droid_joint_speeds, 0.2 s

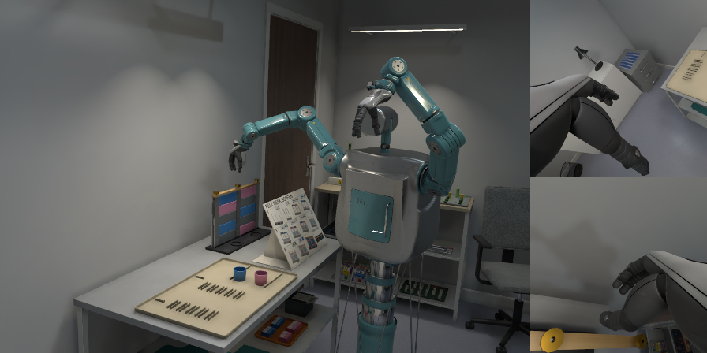R joints 28 134 -52 93 92 -63 83, 209 -740 345, -1 1 -100, -17 -99 -1, 43, tips 15 18 124, 21 76 125, 4 75 125. L joints 131 26 -63 70 79 -115 42, 478 184 624, 0 0 -100, -100 0 0, 96, tips 15 12 123, 21 -106 124, 4 -106 125. Torso joints 348. Base. Camera 1749 1011 750, -69 -70 -18, -71 70 4

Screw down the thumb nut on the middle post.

[0.60, -0.13, -0.06, -0.09, 0.11, 0.45, -1.70, 0.55, 0.000, 0.000, 0.000, 0.000, 0.000, 0.000, 0.000, 0.000, 0.000, 0.00, 0.00, 0.00, 0.00, 0.00, 0.00, 0.00, 0.00, 0.000, 0.000, 0.000, 0.000, 0.000, 0.000, 0.000, 0.000, 0.000, 0.000, 0.000, 0.000, 0.00]
